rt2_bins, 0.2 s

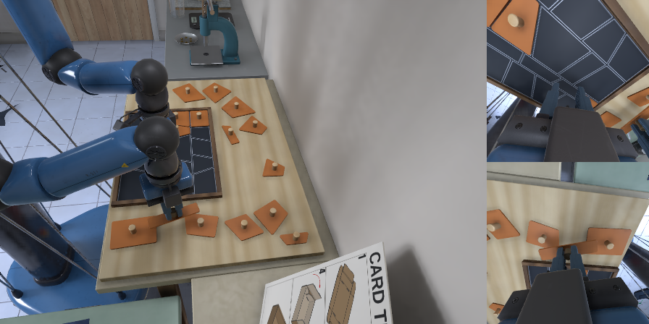R 406 -220 82, 1 -1 -100, -96 -29 -1, 14. L 371 -28 78, -4 -3 -100, 46 -89 0, 34. Base. Camera 473 -619 682, 14 66 -74, 99 -14 6

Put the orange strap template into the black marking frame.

0 121 175 128 128 128 172 255 139 172 128 129 127 67 161 128 128 128
